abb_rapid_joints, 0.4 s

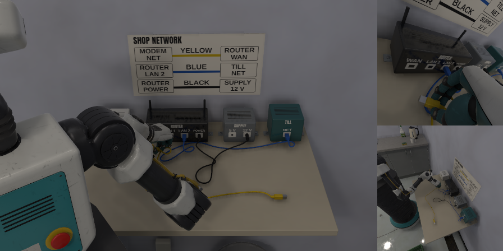R joints -8 32 104 -12 -82 86, 377 -499 58, 15 -11 -98, 26 -96 14, 7, tips 15 36 124, 24 59 125, 6 57 125, -10 43 56, -22 42 51. Torso joints 444. Base. Camera -651 55 994, 68 -45 -59, -56 -83 -2
MoveAbsJ [-8.0,32.4,104.2,-12.4,-82.2,85.9], vmax, fine, tool0;
g_MoveTo 6.7;
Set_thumb [14.7,36.0,124.2];
Set_index [23.8,58.6,125.4];
Set_middle [5.8,56.8,124.9];
Set_ring [-10.0,43.2,55.7];
Set_little [-21.9,41.9,50.9];
Set_torso [443.9];
Set_base [0.0,0.0,0.0];

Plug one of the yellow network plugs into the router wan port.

MoveAbsJ [-1.6,22.0,95.7,-28.7,-87.3,112.1], vmax, fine, tool0;
g_MoveTo 0.0;
Set_thumb [16.7,55.0,117.2];
Set_index [21.8,48.6,122.4];
Set_middle [5.9,47.9,120.9];
Set_ring [-9.9,42.8,55.7];
Set_little [-21.5,41.7,51.0];
Set_base [-0.1,0.0,0.0];
